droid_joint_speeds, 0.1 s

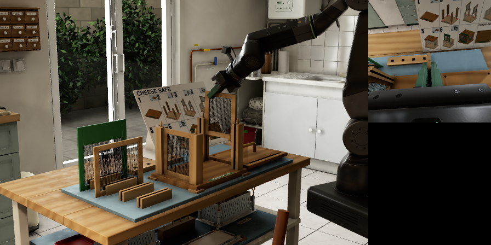R joints -39 11 96 145 -29 46, 462 311 280, 73 23 -64, 29 -96 0, 6. Torso joints 460. Base. Camera -988 1237 535, 85 -48 -20, -49 -87 0

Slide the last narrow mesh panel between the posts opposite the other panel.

[-0.13, 0.36, 0.21, -0.96, 0.33, 1.12, 1.00, 0.000, 0.000, 0.000, 0.00]
